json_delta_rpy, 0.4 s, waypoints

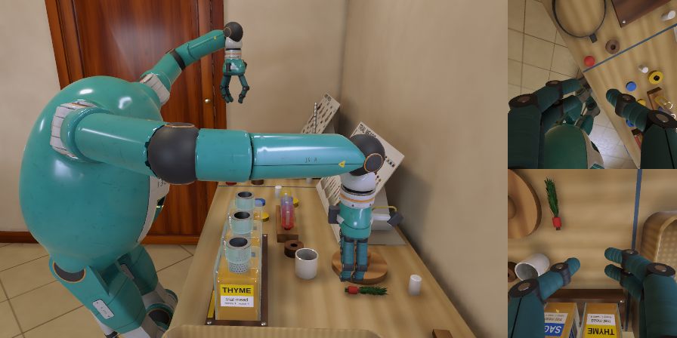R 595 -354 131, 0 9 -100, -3 -100 -9, 29, tips 0 -24 145, 12 22 146, -12 22 147. L 315 409 339, 1 0 -100, 86 -51 1, 32, tips 0 25 145, 12 -23 146, -12 -24 147. Base. Camera 431 -951 544, -3 94 -34, 100 3 0

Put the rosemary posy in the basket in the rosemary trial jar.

{"right": {"position": {"x": 0.4, "y": -0.1, "z": 0.0}, "thumb": {"thumb_x": 0.0, "thumb_y": -0.3, "thumb_z": 0.1}, "index": {"index_x": 0.0, "index_y": 0.4, "index_z": 0.1}, "middle": {"middle_x": 0.0, "middle_y": 0.5, "middle_z": -0.1}}, "left": {"position": {"x": 0.3, "y": -0.4, "z": 0.0}, "thumb": {"thumb_x": 0.0, "thumb_y": -0.8, "thumb_z": 0.1}, "index": {"index_x": 0.0, "index_y": 0.1, "index_z": -0.4}, "middle": {"middle_x": 0.0, "middle_y": -0.3, "middle_z": -0.2}}, "base": {"forward": 72.4, "left": 55.8, "turn_left": 0.1}}
